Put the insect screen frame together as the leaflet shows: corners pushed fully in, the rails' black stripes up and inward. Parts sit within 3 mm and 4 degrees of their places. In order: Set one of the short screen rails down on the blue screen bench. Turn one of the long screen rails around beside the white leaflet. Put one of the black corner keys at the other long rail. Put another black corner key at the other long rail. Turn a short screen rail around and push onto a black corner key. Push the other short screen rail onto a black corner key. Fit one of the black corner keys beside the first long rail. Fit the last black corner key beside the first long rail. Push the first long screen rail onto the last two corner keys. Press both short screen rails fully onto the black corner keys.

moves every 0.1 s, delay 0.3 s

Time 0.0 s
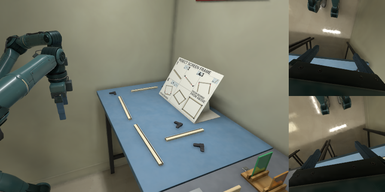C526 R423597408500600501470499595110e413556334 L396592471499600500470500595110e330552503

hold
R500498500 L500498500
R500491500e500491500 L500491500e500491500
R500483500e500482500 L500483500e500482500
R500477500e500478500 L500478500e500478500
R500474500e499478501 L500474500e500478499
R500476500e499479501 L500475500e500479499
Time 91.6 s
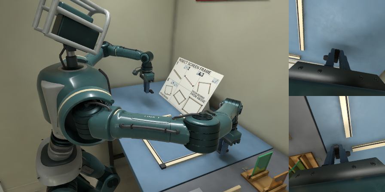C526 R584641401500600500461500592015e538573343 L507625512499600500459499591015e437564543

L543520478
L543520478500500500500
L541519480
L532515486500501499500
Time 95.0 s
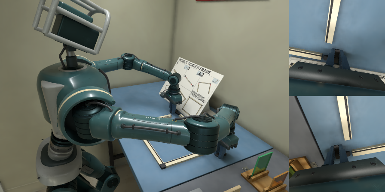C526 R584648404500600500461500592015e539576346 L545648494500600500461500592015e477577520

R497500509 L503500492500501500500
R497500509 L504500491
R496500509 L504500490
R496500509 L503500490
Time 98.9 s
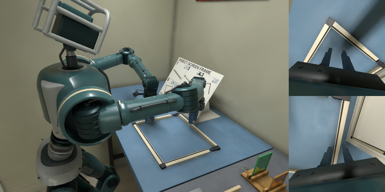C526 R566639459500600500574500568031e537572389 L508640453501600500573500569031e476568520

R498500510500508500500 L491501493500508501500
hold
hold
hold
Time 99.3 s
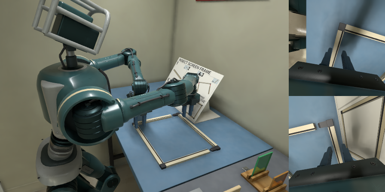C526 R562639472500600500592500540031e530574404 L497640445500600500591500542031e480568515

hold
hold
R498509499500499500500 L500510501
R496518498500498500500 L500519502
R497519498 L500518501
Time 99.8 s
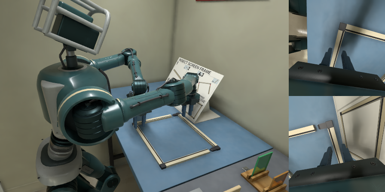C526 R562639472500600500592501539031e529574405 L497640444500600500591500541031e480568515

R499513499 L500513500
R499510500 L499510500
R500507500 L500507500
R500504500 L501504500
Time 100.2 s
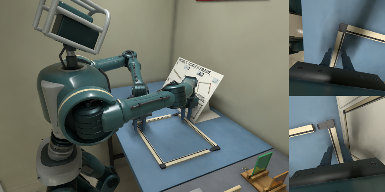C526 R561645472500600500591500541031e530577404 L497646445500600500591500541031e480572515

hold
hold
R500501500500499500469 L500502500500500500469
hold
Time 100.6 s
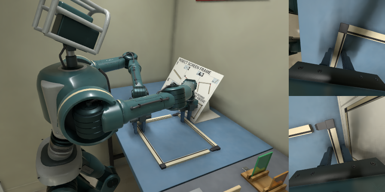C526 R560648471500600500591500541031e530579404 L497649445500600500591500541031e481574515

R500501500500500500500
hold
hold
hold
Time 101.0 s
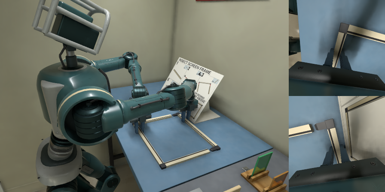C526 R560648471500600500591500541020e530579404 L497649445500600501591500541020e481574515

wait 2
R499501500 L500501500
R498500499 L500500500
R495500498
R492500496
R492500496
R494500497
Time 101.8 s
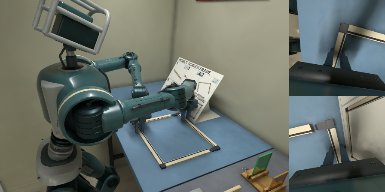C526 R560648471500600500591500541019e530578404 L497649445500600501591500541019e481574515

R494500498
R494500498
R496500498
hold
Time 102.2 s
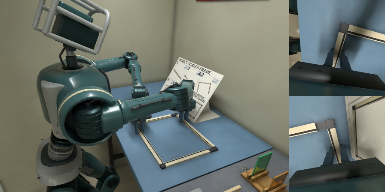C526 R557648470500600500591500541019e532577400 L497649445500600501591500541019e481574515

hold
hold
hold
R496500499
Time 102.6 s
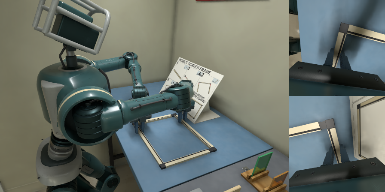C526 R555648469500600500591500541019e533576399 L497649445500600501591500541019e481574515

R492500497
R491500496
R492500496
R493501497
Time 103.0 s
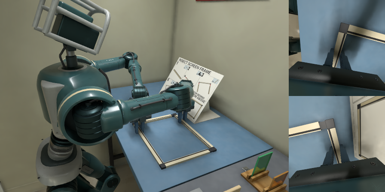C526 R555648469500600500591500541019e533576399 L497649445500600501591500541019e481574515

R493500497
hold
hold
R496501499
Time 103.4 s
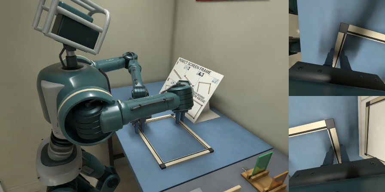C526 R551648467501600500591499541019e534575396 L497649445500600501591500541019e481574515

hold
hold
L503500500
L503500499
L503500498
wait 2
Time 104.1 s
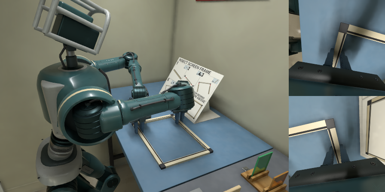C526 R551648467501600500591499541019e535574395 L496649445499600500591501541019e481574514

L503500501
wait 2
L503500500
hold
R498500500 L502500499
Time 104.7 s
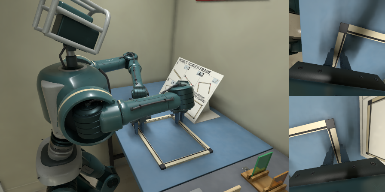C526 R551648467501600500591499541019e535574395 L496649444499600500591501541019e481574514

R499500500500500501512 L501500499500500499512
R500500500
L500500500
R500500500
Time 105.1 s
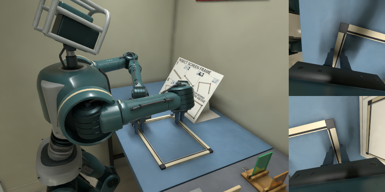C526 R551648467501600500591499541019e535574395 L496649444499600500591500541019e481574514

R499499500 L500498500
R500490500 L500490500
R500481498500500500540 L500481501500500500540e497485503
R500477488500500500540 L504475504500500500540
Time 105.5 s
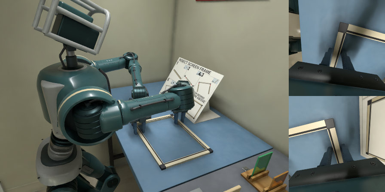C526 R551648467500600500591500541031e535574395 L496649444500600500591500541031e481574514

R501476476500500500540 L509473506500500500540
R502474465500500500540 L513470509500500500540
R501472459499500501534 L516466511500500500539
R501472456 L518465513
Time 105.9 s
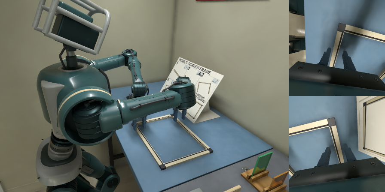C526 R550641464500600500591500541046e536570392 L497642445500600500591500541042e480569515

R501474455 L521468515
R501476454e497484453 L524472517
R501479452e494486453 L526477518
R501482451 L522485515
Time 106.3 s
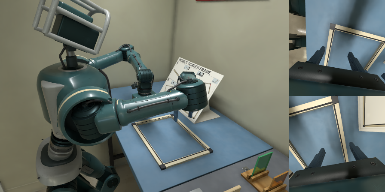C526 R552629447500600500591500541082e539562374 L504627449500600500591500541078e476562518

R501485450 L515494510
R501489448500500501500 L508499506
R501493451
R501496462
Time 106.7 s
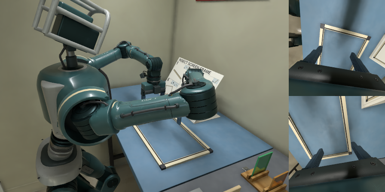C526 R553619426501600500591499541089e537556353 L514617457500600499591500541090e474559520

R501498475
R500500488
hold
hold
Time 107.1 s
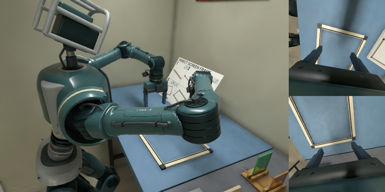C526 R554615406500600501591499541089e531558333 L516616458500600500591500541090e474560520

hold
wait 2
R498501498500493500460 L499500501500493500460
R495501496500484500460e497499496 L497501503500484500460e497494502
R492503495500476500460e497501494 L495503506500475501460
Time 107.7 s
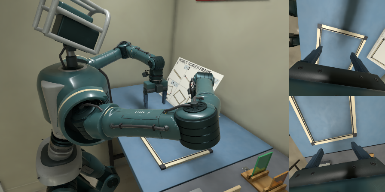C526 R554615403500600500591500541089e530558331 L516616459500600500591500541090e474560520

R490505495500469500460e497504492 L494505507500469501460
R489509494500466500463e497507492 L493509507500466501460
R489512493500466500500e496507490 L493512507500466500500
R488515493500466501500e497508492 L493515508500466500500
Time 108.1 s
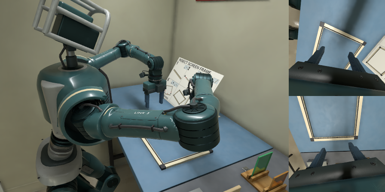C526 R552616401500600500580500560068e530559329 L515617460500600500579500561071e472558521

R488517494500466501500e497509491 L494517508500465500500
R489521494500466500500e497510491 L494521508500465501500
R489525493500465500500e497510492 L493524507499466501500
R489527493500465501500 L493527507499466500500
